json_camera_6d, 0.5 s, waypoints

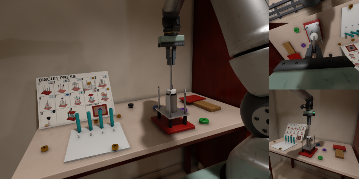R 173 -128 740, 6 97 24, -99 9 -12, 11. Base. Camera 387, -6 -97 -24
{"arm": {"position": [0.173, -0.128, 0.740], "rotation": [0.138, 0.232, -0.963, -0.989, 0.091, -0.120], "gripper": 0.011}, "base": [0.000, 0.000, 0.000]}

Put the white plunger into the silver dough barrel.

{"arm": {"position": [0.173, -0.117, 0.742], "rotation": [0.138, 0.232, -0.963, -0.989, 0.091, -0.120], "gripper": 0.000}, "base": [0.000, 0.000, 0.000]}
